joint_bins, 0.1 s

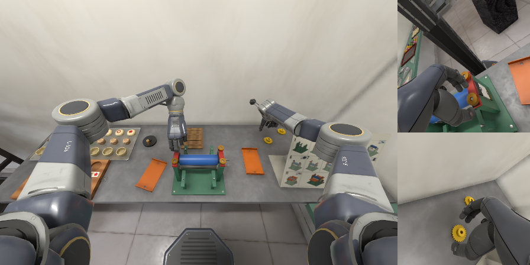R joints 30 80 -107 38 59 -61 81, 683 -406 934, 0 0 -100, 54 -84 -1, 49, tips 15 15 124, 24 78 125, 6 79 126, -10 40 66, -22 40 59. L joints 14 89 -96 55 119 -111 -133, 472 103 1046, 0 0 -100, 100 6 0, 40, tips 15 -19 125, 24 -75 126, 6 -75 125, -10 -40 66, -21 -39 59. Torso joints 664. Base. Head 0 48. Camera 115 -1 1523, 67 0 -75, 0 -100 0

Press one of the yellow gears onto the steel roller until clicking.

133 125 129 126 128 132 124 130 128 128 128 128 128 128 128 128 128 128 128 128 128 128 128 128 128 128 128 128 128 128 107 128 128 128 128 128 128 128 128 128 128 128 128 128 128 128 128 128 128 128 128 128
